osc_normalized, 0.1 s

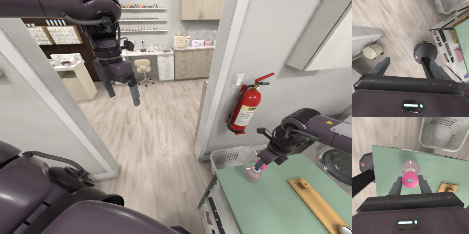R 557 -193 999, 0 0 -100, 79 -61 0, 43. L 357 368 1311, 0 0 -100, 0 -100 0, 110. Base. Camera 130 40 1533, 66 35 -66, 47 -88 0

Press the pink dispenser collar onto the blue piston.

[0.000, 0.000, 0.000, 0.000, 0.000, 0.000, 0.41, 0.000, 0.000, 0.000, 0.000, 0.000, 0.000, -1.00, 0.000, 0.000, 0.000]
